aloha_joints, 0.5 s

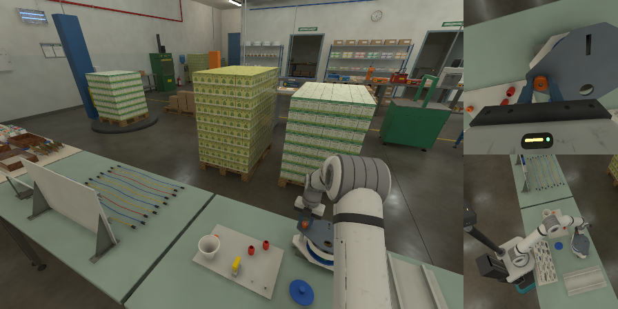R joints 6 45 87 0 48 -161, 667 -59 160, 0 0 -100, -41 -91 0, 30. Torso joints 599. Base. Camera 14 164 838, 87 14 -48, 15 -99 0
[0.097, 0.788, 1.522, -0.002, 0.830, -2.813, 0.27, 0.599, 0.000, 0.000, 0.000]

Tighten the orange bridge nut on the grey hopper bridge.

[0.096, 0.789, 1.520, -0.002, 0.832, -2.406, 0.00, 0.599, 0.000, 0.000, -0.001]
